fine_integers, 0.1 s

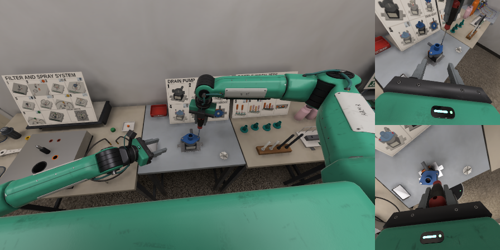R 537 -110 1097, 1 1 -100, -34 -94 -1, 33. L 437 90 1074, 48 -72 -50, -83 -56 1, 55. Base. Head -5 53. Camera 129 -6 1622, 60 -6 -80, -9 -100 0
53732,-11020,109741,-30856,5488,-105,3280,43740,8981,107406,21008,-11058,12002,5525,0,0,0,-940,9198

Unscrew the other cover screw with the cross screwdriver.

53741,-11164,109556,-31275,-1866,-58,0,43778,8981,107385,21007,-11054,11998,5524,22,-16,-2,-967,9180
